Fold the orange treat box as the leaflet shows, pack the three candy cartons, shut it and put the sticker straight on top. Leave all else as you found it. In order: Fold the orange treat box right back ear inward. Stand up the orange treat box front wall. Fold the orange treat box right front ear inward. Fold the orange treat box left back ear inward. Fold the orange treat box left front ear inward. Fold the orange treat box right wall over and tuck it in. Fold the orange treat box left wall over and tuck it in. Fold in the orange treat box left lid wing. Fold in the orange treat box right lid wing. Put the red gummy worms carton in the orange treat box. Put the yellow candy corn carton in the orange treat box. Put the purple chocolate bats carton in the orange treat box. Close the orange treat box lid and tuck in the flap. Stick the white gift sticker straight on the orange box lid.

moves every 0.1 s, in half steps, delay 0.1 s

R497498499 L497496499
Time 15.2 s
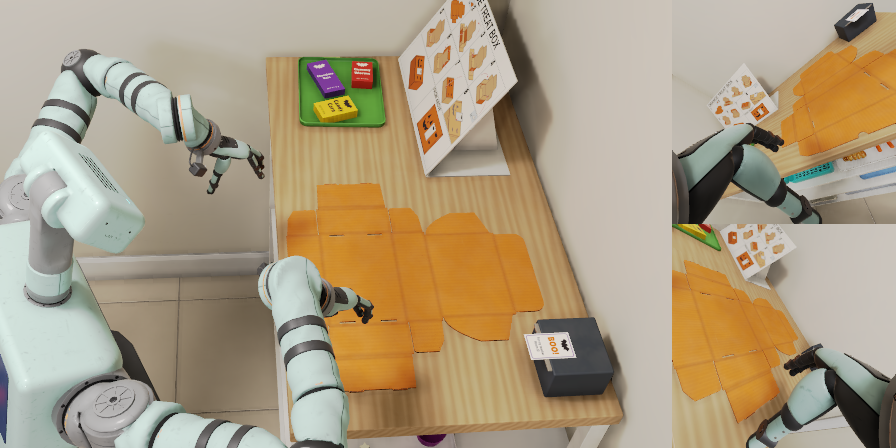C547 R518790461500600500587500549081t513490603i518589604m503590605e508750375 L472785539500600500413500451081t513510603i518411604m503410605e399758578

R497492499 L497492499
R496480498e498488501 L496482498e494476494
R496466498502500499500e493472500 L496468498502500499500e488456491
R495456496e490458499 L495454496e486446490
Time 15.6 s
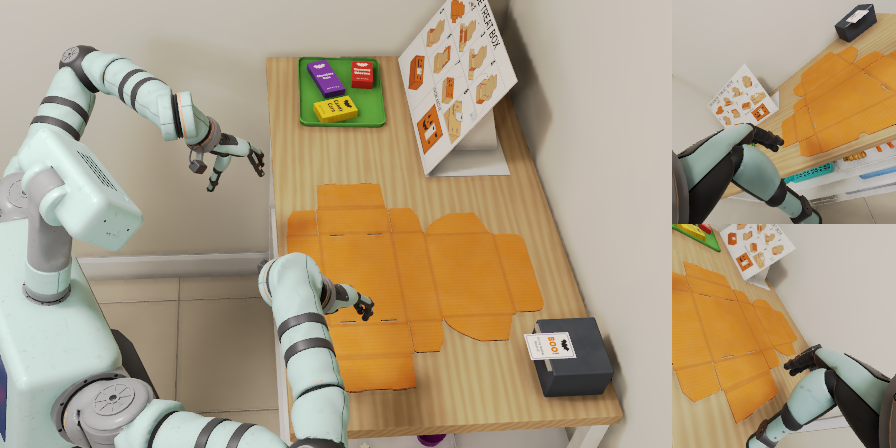C547 R518786462500600500587500549081t513490603i518589604m503590605e507747375 L472782539500600501413500451081t513510603i518411604m503410605e397752577

R495452496e489456502 L495450496e486444490
R497442499e489450502 L496442498499500498500e488440489
R500448500499500498500e489452502 L497448499e489448490
R500456500e491456501 L500456500e492454491
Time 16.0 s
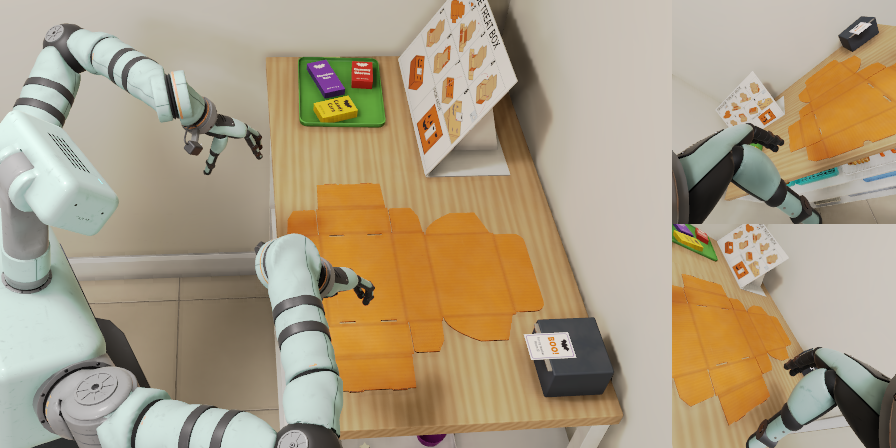C547 R517775461501600500587499549081t513490603i518589604m503590605e504736375 L471770538501600500413501451081t513510603i518411604m503410605e394739575

R499460498e491460501 L500460500e495456492
R499458498e491458501 L499460498e495456492
R497454499e491456501 L499454498e495454492
R497456499e491456501 L497454499e495454492
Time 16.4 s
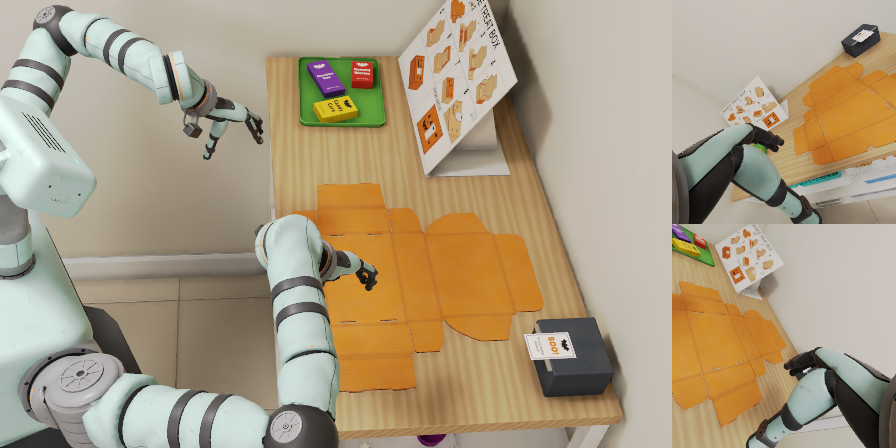C547 R518765461501600500587499549081t513490603i518589604m503590605e502726374 L471761538501600500413501451081t513510603i518411604m503410605e392729572

R499460498e492458503 L497458499e496458493
R500458500e492458503 L500458500e497456492
R500458500e492458503 L500460500e497456492
R500462500501500502500e494460501 L500462500e499460494
